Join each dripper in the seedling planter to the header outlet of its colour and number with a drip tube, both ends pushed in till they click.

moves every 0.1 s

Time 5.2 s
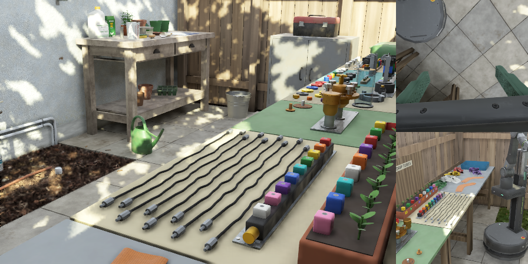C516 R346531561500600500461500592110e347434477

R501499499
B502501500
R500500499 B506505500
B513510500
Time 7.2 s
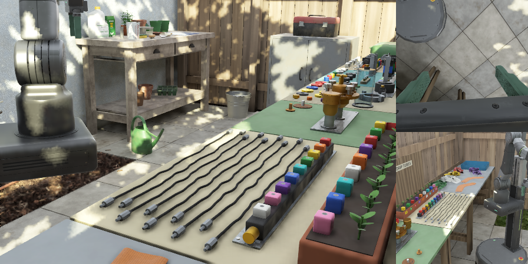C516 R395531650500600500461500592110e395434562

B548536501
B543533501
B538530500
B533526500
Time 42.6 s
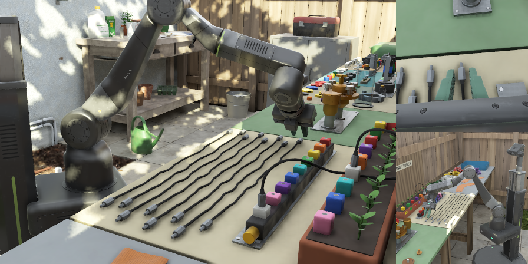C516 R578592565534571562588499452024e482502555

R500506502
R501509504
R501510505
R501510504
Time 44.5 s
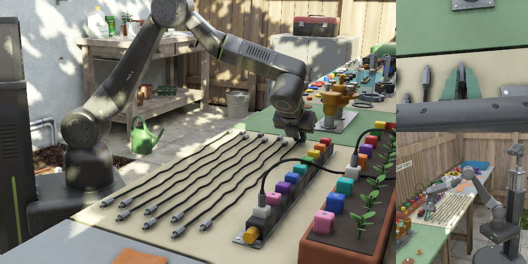C516 R579597566534571562588500452012e484503555

R495475493490494498500
R493471491485490497500
R492469489481487497500
R491468488477485496500
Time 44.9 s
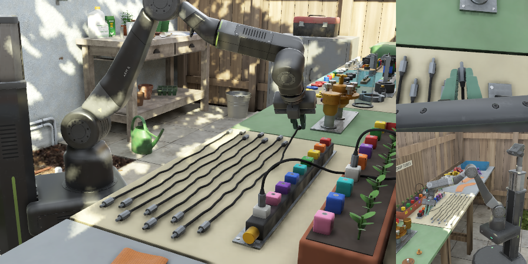C516 R577585562529581550593487466012e478498558

R491469487476484495500
R491469488475484495500
R491470488475484495500
R490470488475484495500
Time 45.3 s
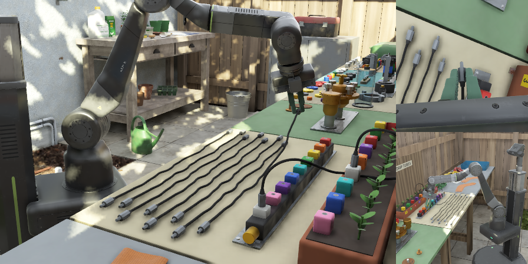C516 R573572557527593525596473496012e470494564

R490471488475484495500
R493475488475484495500
R497481488475484496500
R504491487475484496500
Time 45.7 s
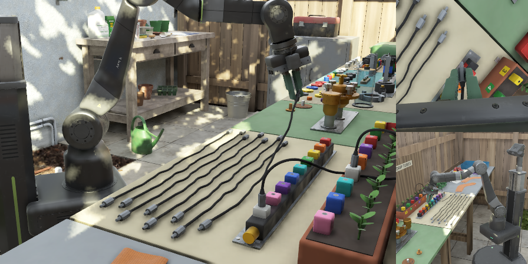C516 R571562551531595497591471529012e463490568

R510500486475484495500
R516509485475484495500
R519514485475484495500
R521516485476484495500
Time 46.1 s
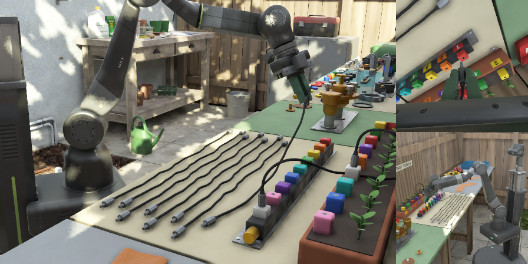C516 R577565545541587472579482559012e465491570

R521517485477485494500
R519519486481487495500
R517521488485490497500
R514521490490494498500
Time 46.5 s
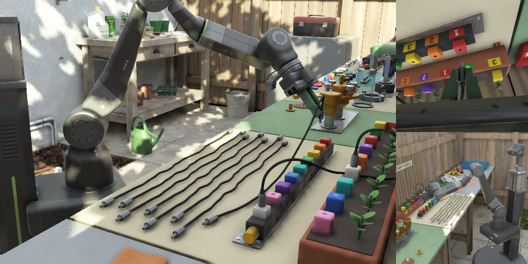C516 R586573539552574458565497576012e471494571

R510520493495496498500
R505514496498498499500
R501508498
R499503500
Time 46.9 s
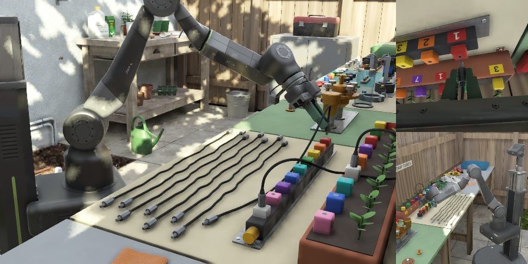C516 R589579537555571456562500578012e476497570

hold
hold
hold
R498501500
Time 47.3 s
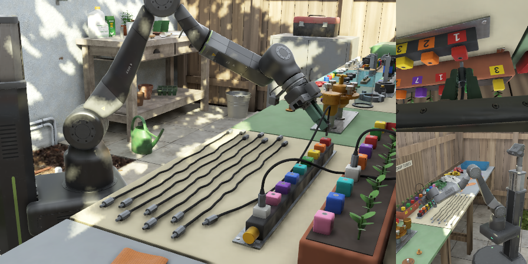C516 R589580537555571456562500578012e476497570

R497504499
R498506499
R499508500
R499510501
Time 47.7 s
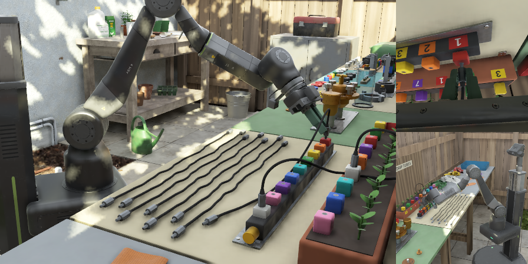C516 R589583537555571456562500578012e477498570

R499512500
R499517500
R499521500
R499524500
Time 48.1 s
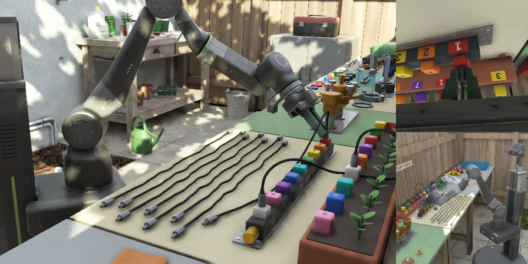C516 R589585537557569455562500578012e478498569

R499523500
R499518500
R499512500
R499505500
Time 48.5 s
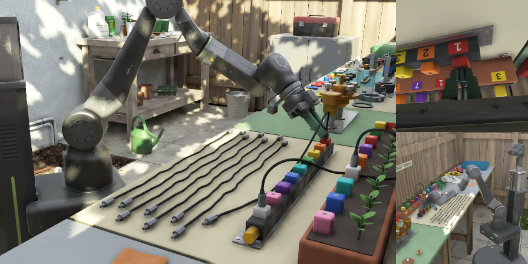C516 R589585537557569455562500578012e478498569

R499498500
R499497500
R499496500
hold
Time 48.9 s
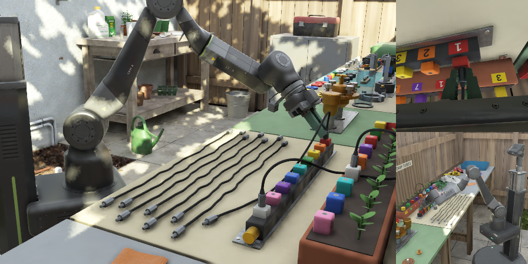C516 R589585537554572456562500578012e478498569

hold
hold
R499497500500500499512
hold
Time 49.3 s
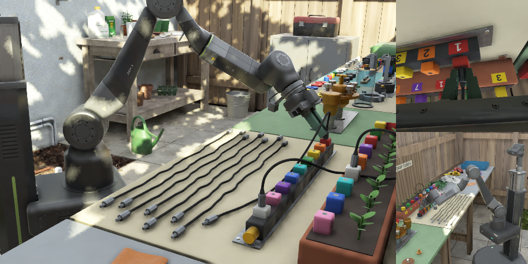C516 R589585537555572457562500578012e478498569

R499498500
R498498501
R496498502
R494494504
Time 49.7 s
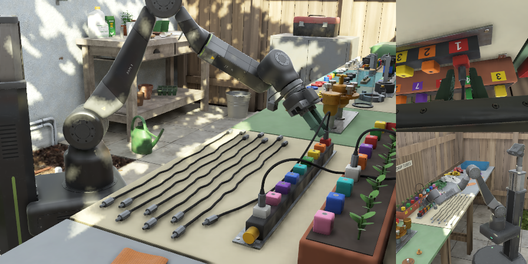C516 R588584537555571456562500578024e477498569

R489487506499499501500
R483480507499498503500
R474471505499495507500
R465466502500493512500
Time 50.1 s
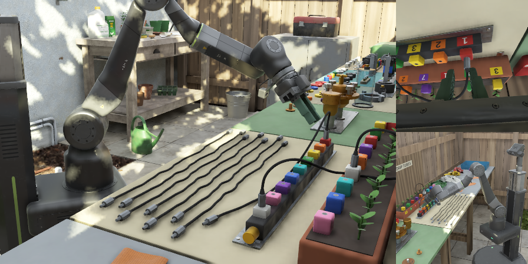C516 R580574539552574458558505581024e469493570

R459463497499490516500
R456465490499487519500
R456472480499486520500
R458481470499486521500
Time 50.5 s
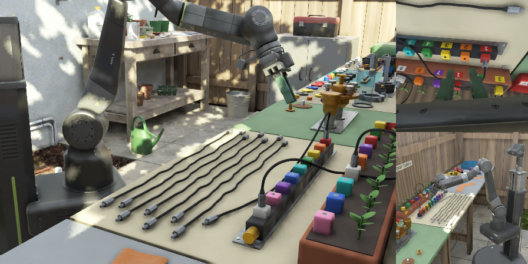C516 R562561534538586465539519590024e454487568

R463492458498486522500
R466500450498486522500
R467506445498486522500
R467507443498486522500
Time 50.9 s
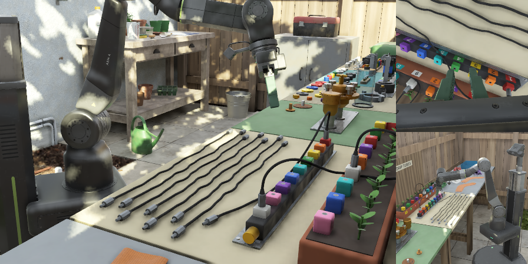C516 R548561513516594469511530595024e453486562

R468507442498486521500
R468508442498486521500
R468508442498487522500
R468507442498487522500
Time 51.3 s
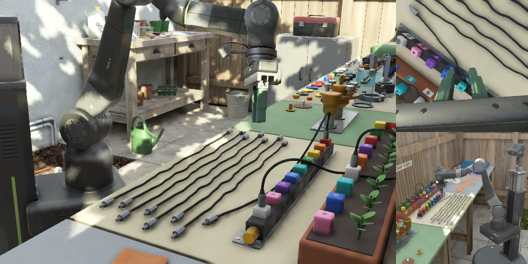C516 R535565488494595468482530594024e460490553

R468507442498486521500
R467507442498486521500
R468508443497486521500
R470510445497486521500
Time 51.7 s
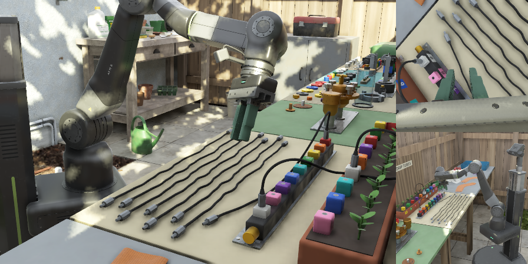C516 R522568464473589462455523586024e466495542

R473517450498486521500
R477524456498486521500
R482532465497486520500
R487537473497487518500
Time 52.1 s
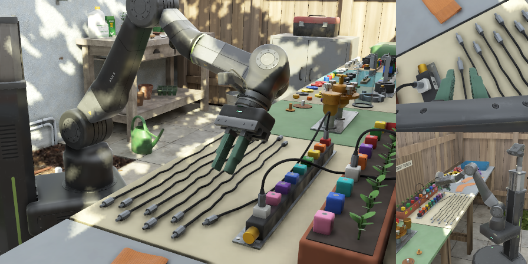C516 R513579447457577453433508574024e473502532

R491537481498490514500
R493531487499494510500
R495521492499497505500
R496512496
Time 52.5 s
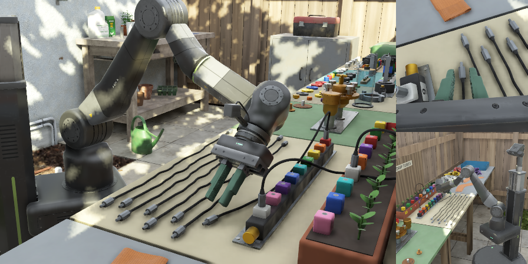C516 R511591442451571449427500569024e479508527

R498505499
hold
hold
hold
R498502500500499500500
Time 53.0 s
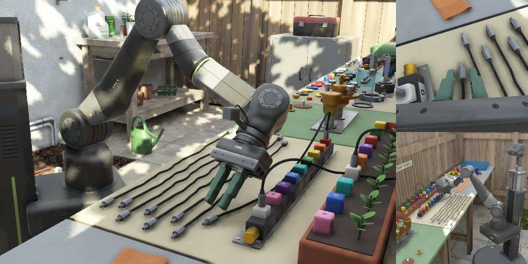C516 R511592441452571448427500569024e479509526

R497506498
R496510497
R496511497
R496510498
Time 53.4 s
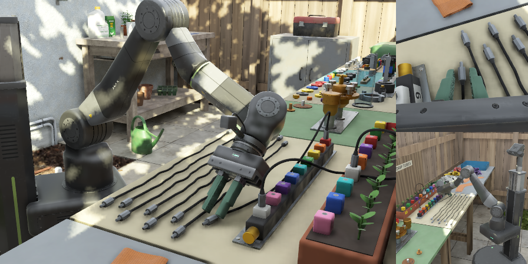C516 R509596440452571448427500568024e480510525

R497508498
R498505499
hold
hold
hold
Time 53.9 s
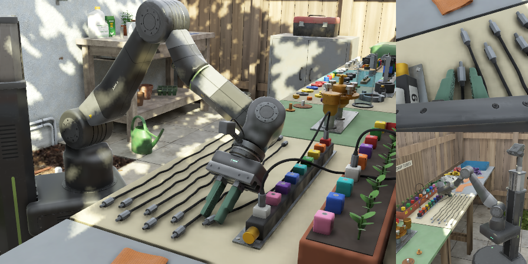C516 R509598439452571448427500568024e480511524

R499499500500500500476
hold
hold
hold
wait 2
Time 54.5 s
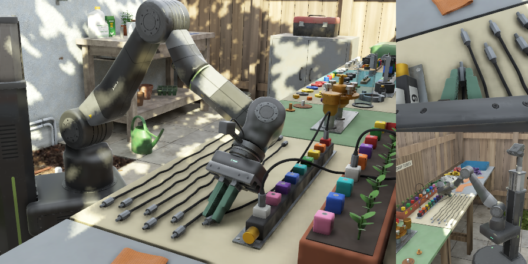C516 R509598439452571448427500568012e480511524

R500496502
R501491503500500499500
R502482505500501497500
R504471509501503494500
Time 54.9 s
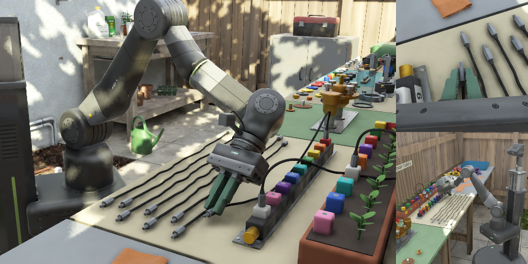C516 R509595440453572449427501568012e479509525

R507461515502506490500
R510453521502509486500
R514451527503511483500
R517454534504513481500
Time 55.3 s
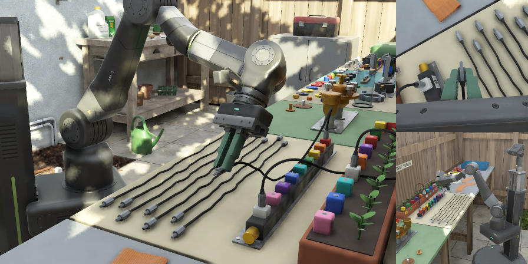C516 R515574450464583457439514578012e471501533

R521462541504513480500
R525470547503513480500
R527475550503513480500
R528478552504513479500
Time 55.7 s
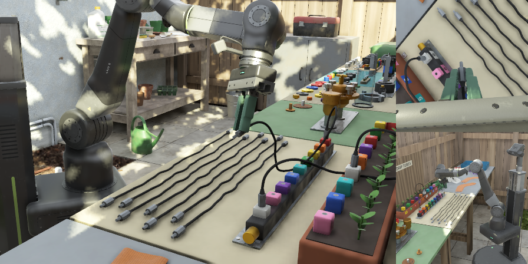C516 R526562470483593467461525589012e464494543

R530479552504513479500
R532480550504512479500
R537483545504512479500
R543485538504513479500
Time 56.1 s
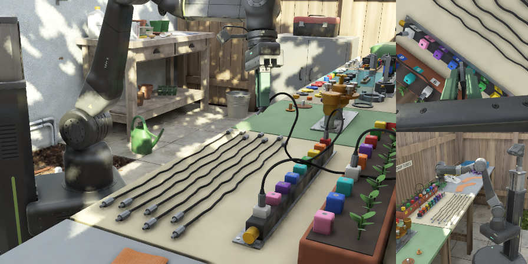C516 R541554490506596473487528595012e458489552

R550488531503513479500
R556490525503513479500
R559493521503512479500
R560494519503512479500
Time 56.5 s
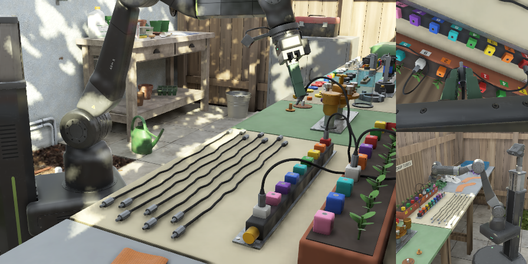C516 R565550501529592474513523596012e463491555

R559496517503512479500
R558501514503513479500
R556509508503512479500
R553517503503512479500
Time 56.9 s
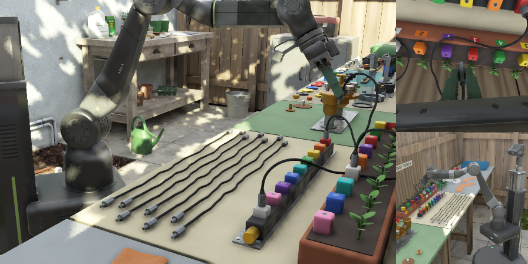C516 R589552506550582471536511593012e472495556

R547523499502511481500
R540527496501508485500
R529526494501505490500
R518523494500503494500
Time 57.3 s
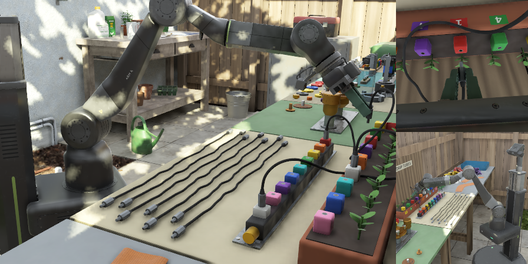C516 R605563505561572467547500588012e483502555

R509517495
R504512497
R501506499
hold
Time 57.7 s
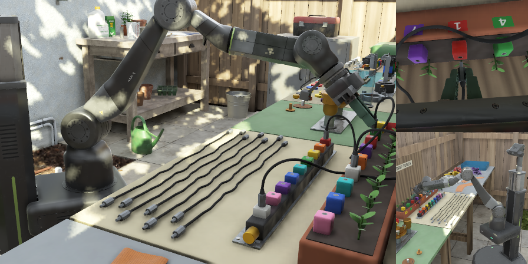C516 R607568504562571466548500588012e486505555

hold
hold
R498502500
R497504500
R497507500
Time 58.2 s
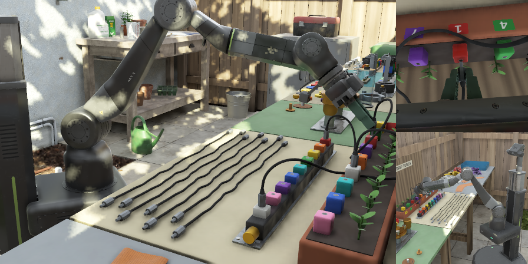C516 R606569504562571466548500588012e486505555

R498508500
R499511500
R499514500
R499520500
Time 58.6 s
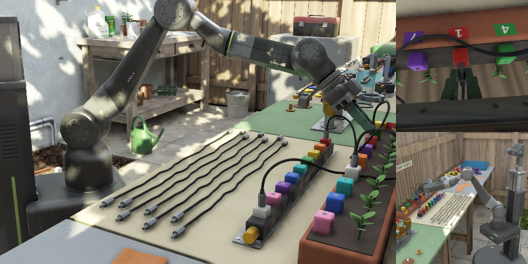C516 R606571504563569466548500588012e487505554

R499524500
R499527500
R500529500
R500523500503501505500
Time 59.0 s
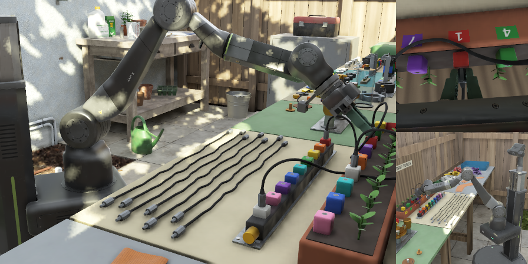C516 R606573504565567465547500588012e487506554

R499512500
R499504500
R499497500
R499495501
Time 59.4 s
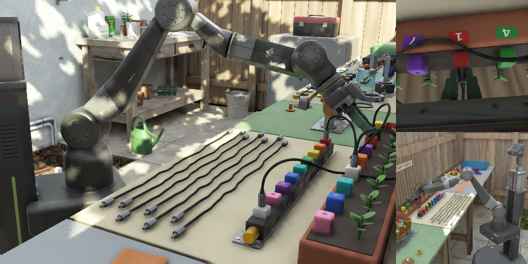C516 R606573504563570466548500588012e487506554

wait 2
R498496501500500500512
R498497501
R498498500
R498498501
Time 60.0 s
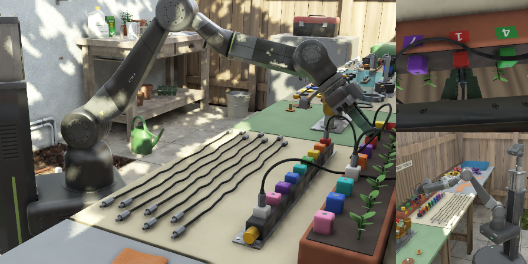C516 R606573504561571466548500588012e487506554

R496496502
R493493503
R487486504499499501500
R480478506499497503500
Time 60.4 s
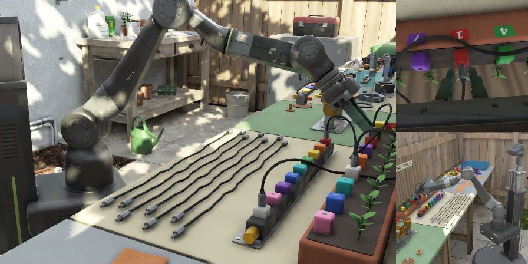C516 R604570505561571466548501588024e484503555

R471468505498495507500
R463463503497492511500
R455463498496489516500
R450468493495487519500
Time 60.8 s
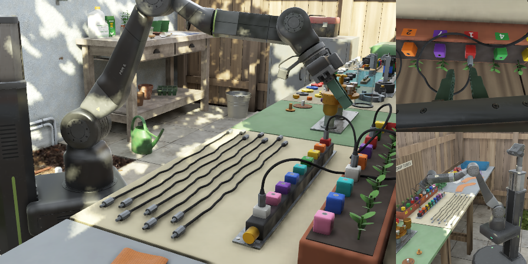C516 R589556505554579469537511592024e473496556

R445478488494485520500
R441488483494485520500
R437497478494485521500
R436504475494485521500
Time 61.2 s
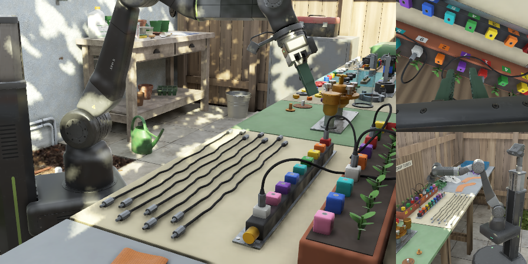C516 R565550498536589472510526596024e461490555

R436507474494486521500
R437508473494486521500
R441509469494486521500
R445512463494485521500
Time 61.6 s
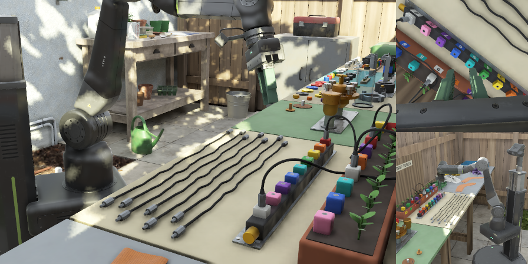C516 R540553486515594470481533592024e453487553

R450514457494485521500
R455517452494486521500
R458518449494486521500
R459519447493485521500
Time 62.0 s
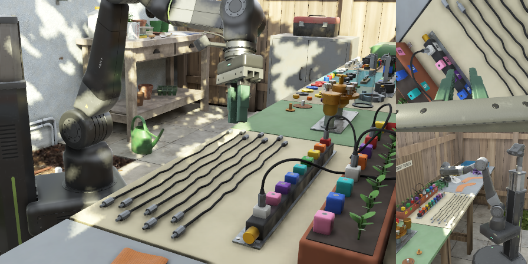C516 R520560467495593463452530583024e454489547

R460520447493485521500
R462521448493485521500
R465525452493485521500
R470531458494485521500
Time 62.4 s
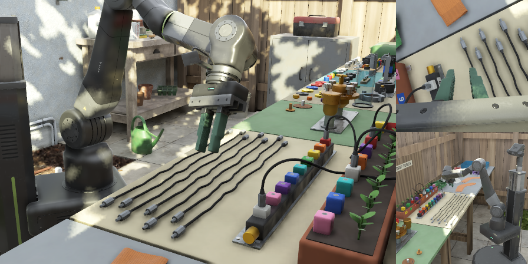C516 R505569445477585452428519567024e458492537

R476538465494486520500
R482542472494487517500
R487539480495490513500
R492533486497493510500
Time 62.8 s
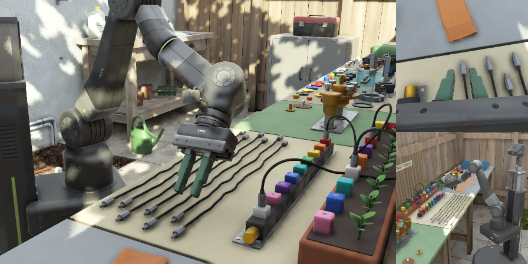C516 R497585433467574441415504552024e463498528

R495523491498496506500
R497514496
R498505499
R499502500
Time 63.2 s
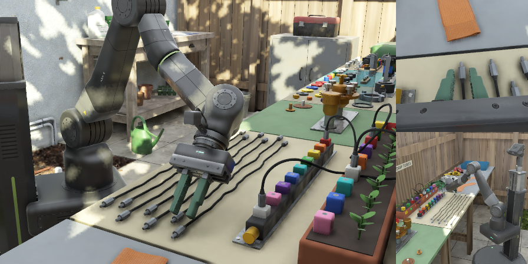C516 R495592430465571438413500549024e466501525

hold
hold
R499502500
R498506498
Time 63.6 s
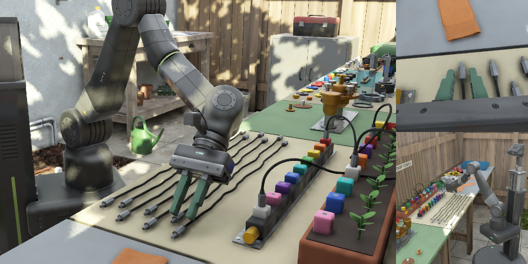C516 R495592430465571438413500549024e466501524

R498510497500499500500
R497511496
R497510497
R498508497
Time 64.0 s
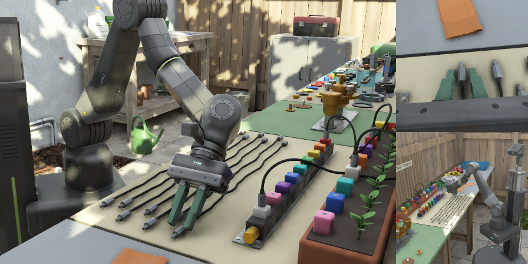C516 R494597428466571438412500548024e467503522

R499504499
hold
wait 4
R500499501500500500476
hold
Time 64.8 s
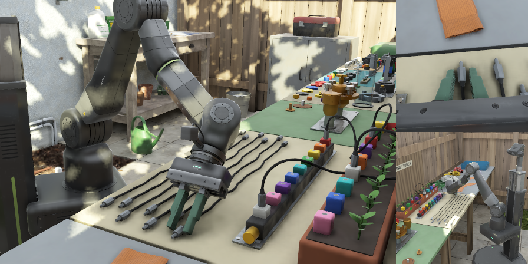C516 R494598428466571438412500548024e467504521

hold
hold
hold
hold
R500497501
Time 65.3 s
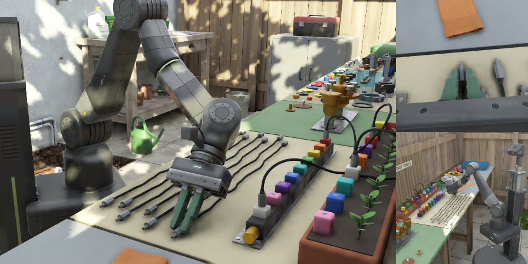C516 R494598428466571438412500548012e467504521

R500491502500500499500
R502482506501502496500
R504473510502505493500
R507464514504508488500
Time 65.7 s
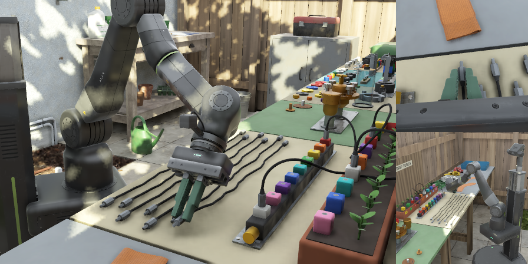C516 R495592430468574440414504551012e465500525

R509456517507512484500
R512452520508514480500
R516452521509515478500
R520454520509516477500
